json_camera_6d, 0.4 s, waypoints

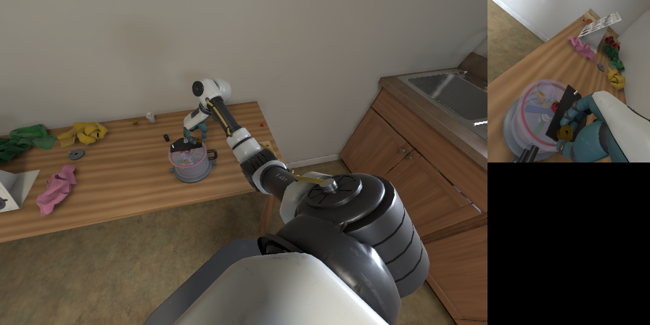R -186 -95 757, 0 61 79, -98 16 -13, 18, tips 15 30 125, 24 63 125, 7 63 125, -10 43 56, -22 42 51. Base. Head -43 53. Camera 690, 0 -60 -80
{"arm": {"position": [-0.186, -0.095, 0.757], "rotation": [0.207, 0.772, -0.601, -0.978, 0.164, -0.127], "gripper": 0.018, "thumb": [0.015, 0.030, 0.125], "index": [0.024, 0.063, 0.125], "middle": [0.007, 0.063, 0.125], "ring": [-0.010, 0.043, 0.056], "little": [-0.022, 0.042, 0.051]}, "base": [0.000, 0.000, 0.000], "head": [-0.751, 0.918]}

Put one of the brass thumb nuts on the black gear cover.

{"arm": {"position": [-0.186, -0.094, 0.757], "rotation": [-0.636, 0.607, -0.477, -0.772, -0.501, 0.391], "gripper": 0.004, "thumb": [0.017, 0.047, 0.120], "index": [0.022, 0.054, 0.123], "middle": [0.006, 0.058, 0.123], "ring": [-0.010, 0.043, 0.056], "little": [-0.021, 0.041, 0.051]}, "base": [0.000, 0.000, 0.000], "head": [-0.749, 0.919]}
